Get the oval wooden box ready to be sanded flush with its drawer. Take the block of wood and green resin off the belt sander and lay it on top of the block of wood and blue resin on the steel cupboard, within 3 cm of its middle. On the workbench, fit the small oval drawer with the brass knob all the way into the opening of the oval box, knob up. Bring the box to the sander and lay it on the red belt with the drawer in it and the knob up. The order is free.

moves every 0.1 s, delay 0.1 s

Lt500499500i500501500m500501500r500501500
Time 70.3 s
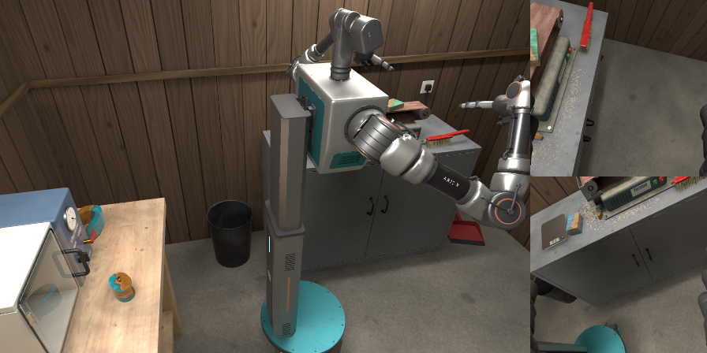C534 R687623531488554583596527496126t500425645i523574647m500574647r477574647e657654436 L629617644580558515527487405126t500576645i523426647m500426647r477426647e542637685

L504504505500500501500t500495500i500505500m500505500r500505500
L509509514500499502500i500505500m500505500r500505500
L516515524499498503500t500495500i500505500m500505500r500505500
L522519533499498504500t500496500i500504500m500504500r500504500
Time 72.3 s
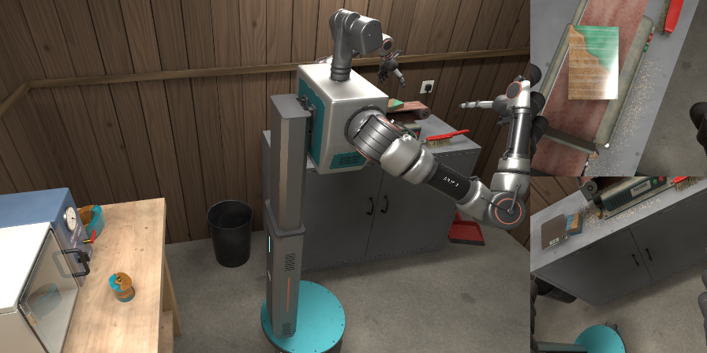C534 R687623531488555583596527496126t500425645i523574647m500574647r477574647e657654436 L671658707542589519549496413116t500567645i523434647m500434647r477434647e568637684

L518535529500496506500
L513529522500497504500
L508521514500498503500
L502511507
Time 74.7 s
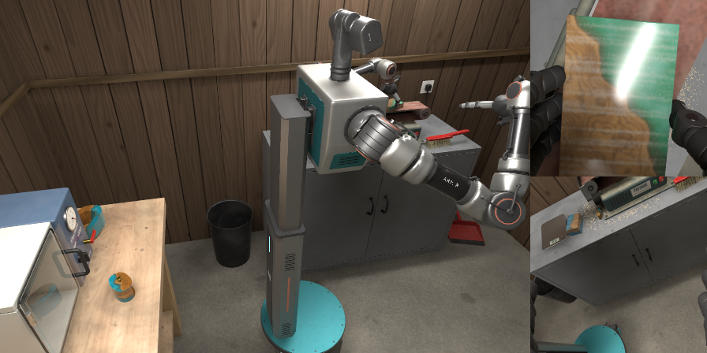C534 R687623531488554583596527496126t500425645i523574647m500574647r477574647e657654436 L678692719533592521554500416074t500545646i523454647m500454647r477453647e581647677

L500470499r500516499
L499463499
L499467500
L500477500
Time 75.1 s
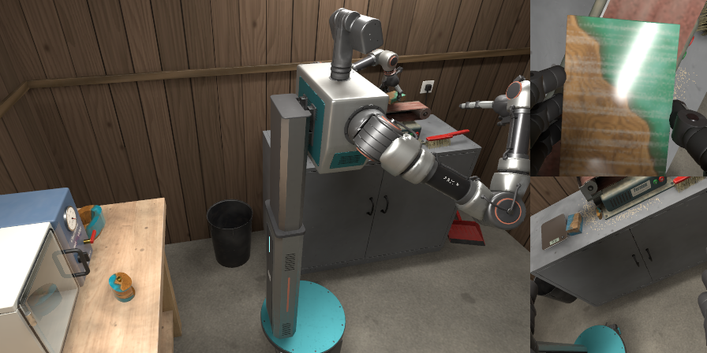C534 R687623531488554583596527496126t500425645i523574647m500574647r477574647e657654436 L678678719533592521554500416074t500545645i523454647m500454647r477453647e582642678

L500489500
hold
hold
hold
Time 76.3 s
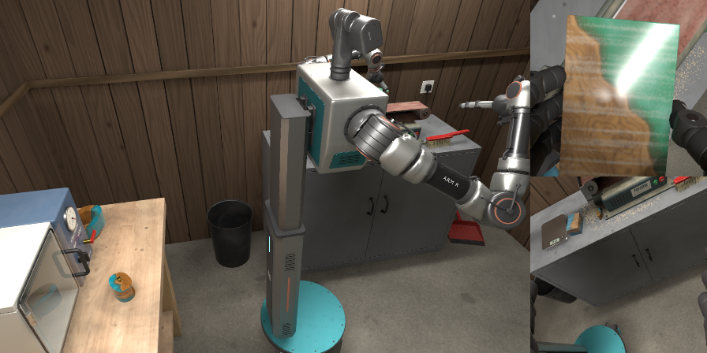C534 R687623531488554583596527496126t500425645i523574647m500574647r477574647e657654436 L646674709528592529573500431074t500545645i523454647m500454647r477453647e548629686

L452501480499484501500
L453503479499483501500
L453507480499482500500
L455511482499481500500
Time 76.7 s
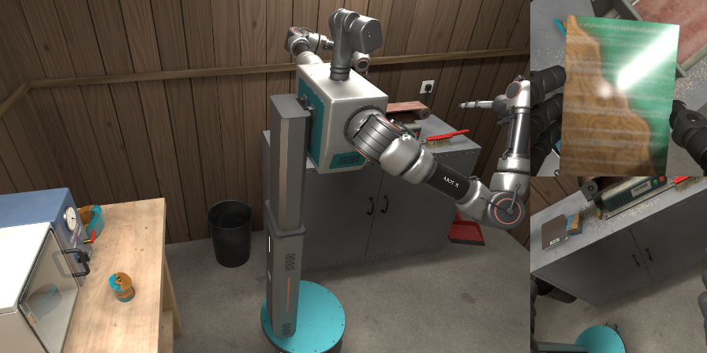C534 R687623530488554583596527496126t500425645i523574647m500574647r477574647e657654436 L625676701520591535588499452074t500545645i523454647m500454647r477453647e536593684

L458516484498481500500
L461521485498482500500
L464528485499482500500
L467534485500483501500
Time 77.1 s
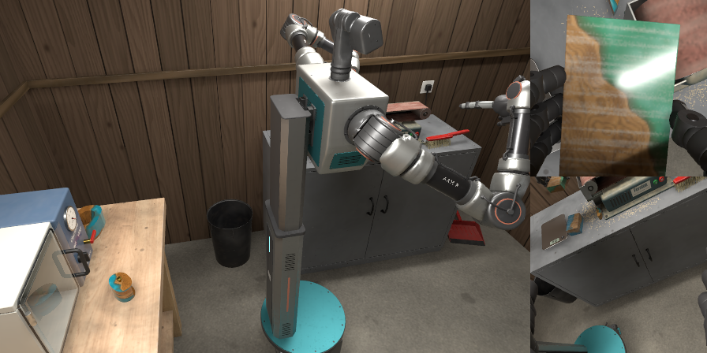C534 R687623531488554583596527496126t500425645i523574647m500574647r477574647e657654436 L607686694510592538598498479074t500545645i523454647m500454647r477453647e534586681

L472540487500485501500
L477544489500487500500
L482547491500493500500
L487549494
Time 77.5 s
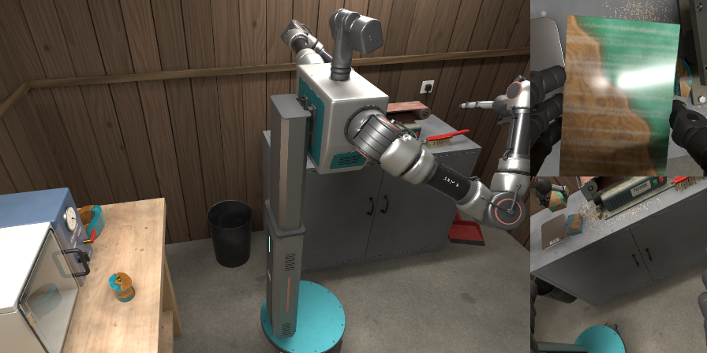C534 R688623531488554583596527496126t500425645i523574647m500574647r477574647e657654436 L597706689503592539600498497074t500545645i523454647m500454647r477453647e536596684

L491549496
L494547496
L497538497
L499527498
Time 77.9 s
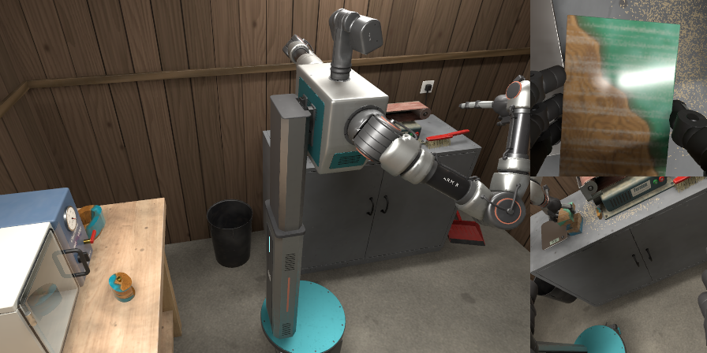C534 R687623531488555583596527496126t500425645i523574647m500574647r477574647e657654436 L594726688503592539600498497074t500545645i523454647m500454647r477453647e538613687

L500517499
L499510499
L499504499
hold
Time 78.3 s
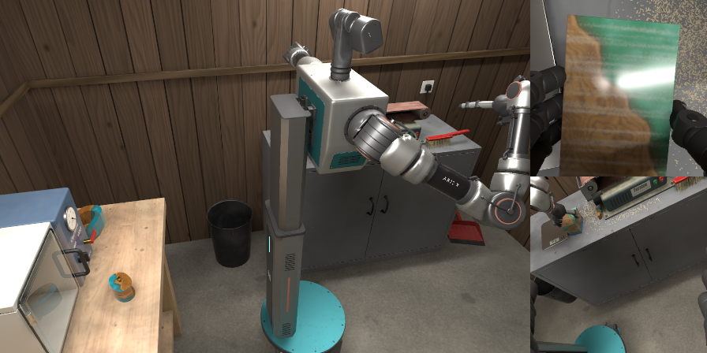C534 R687623531488554583596527496126t500425645i523574647m500574647r477574647e657654436 L594732688503592539600498497074t500546645i523454647m500454647r477454647e539618687

L500501500
hold
L500502500t500475496i500511499r500508500
Lt500481499i500506501m500511501r500502501
Lt500497504i500481501m500497503r500481501
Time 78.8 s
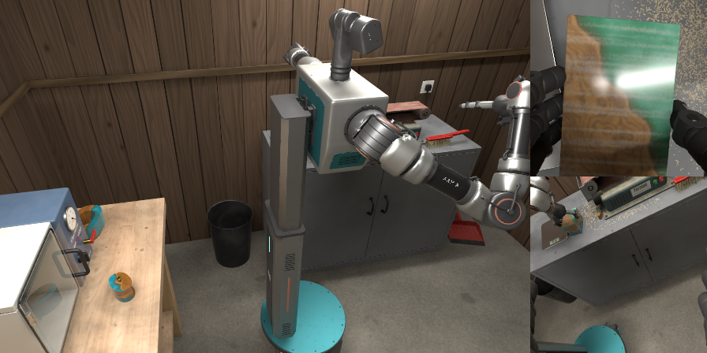C534 R687623530488554583596527496126t500425645i523574647m500574647r477574647e657654436 L594732688502592539600499497074t500546645i523453647m500454647r477453647e539618687

Lt500518503i500463495m500481502r500460493
Lt500530499i500448482m500477499r500453485
Li500467486m500483498r500470488
L500499500500499500500t500515497i500481488m500488498r500484490
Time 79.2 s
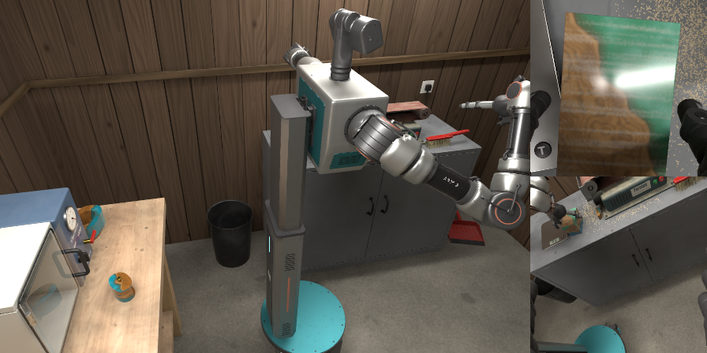C534 R687623531488554583596527496126t500425645i523574647m500574647r477574647e657654436 L594732688503592539600498497118t500567648i523406636m500432648r477408637e539618687

L500499500t500508498i500491493m500494499r500490492
Lt500506498
L500498500t500500499m500502500
L499490500t500492499m500508499
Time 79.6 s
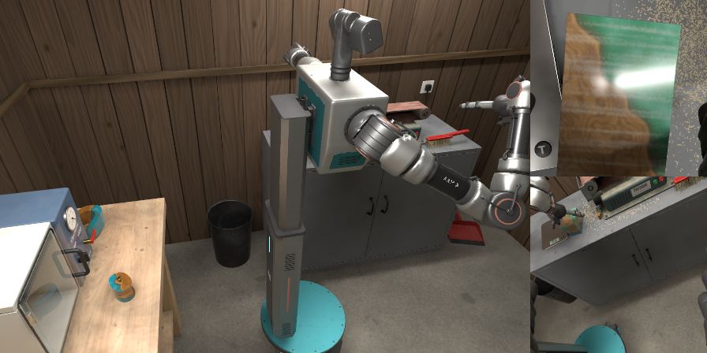C534 R688623531488554583596527496126t500425645i523574647m500574647r477574647e657654436 L594732688502592539600499498126t500575645i523397629m500427647r477399630e539618687

L496479500t500489500m500511500
L488468499500499500500t500490499m500510499
L481462499500496500500t500491500m500511500
L474465498500490501500t500493500m500511500
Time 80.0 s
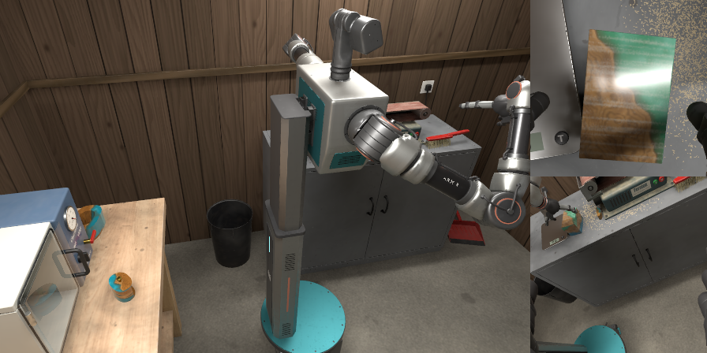C534 R687623531488554583596527496126t500425645i523574647m500574647r477574647e657654436 L589719688501592540600498500104t500562645i523397629m500440647r477398629e537602686

L469470498500485501500t500494500m500512500
L467476499500483501500t500494500m500511500
L466481499500482502500t500493499m500511500
L465484499500482502500t500492499m500512500
